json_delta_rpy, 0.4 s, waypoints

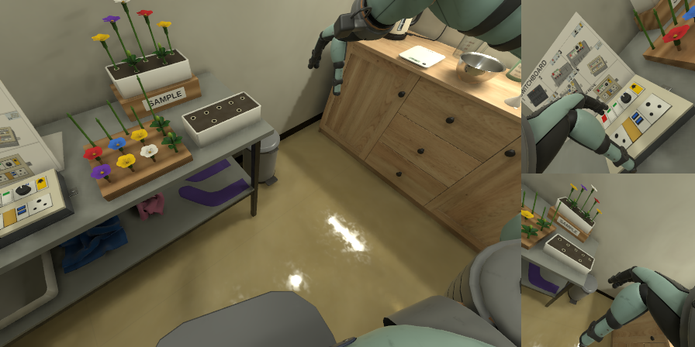R 487 -277 326, 0 0 -100, 100 0 0, 81, tips 13 -10 103, 18 89 104, 3 90 105. L 514 467 104, 2 1 -100, -94 -34 -2, 81, tips 13 9 104, 18 -89 104, 4 -88 106. Base. Camera 139 -24 551, 55 -21 -81, -30 -95 4

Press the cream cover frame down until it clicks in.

{"right": {"position": {"x": -0.3, "y": 0.3, "z": -0.2}}, "left": {"position": {"x": -54.2, "y": 35.8, "z": 65.5}, "rotation": {"roll": -0.1, "pitch": 0.3, "yaw": 0.0}, "thumb": {"thumb_x": -0.1, "thumb_y": 1.3, "thumb_z": 0.1}, "index": {"index_x": -0.2, "index_y": -0.3, "index_z": -0.1}, "middle": {"middle_x": -0.1, "middle_y": -1.0, "middle_z": -0.2}}, "base": {"forward": -0.1, "left": -0.3, "turn_left": 0.0}}
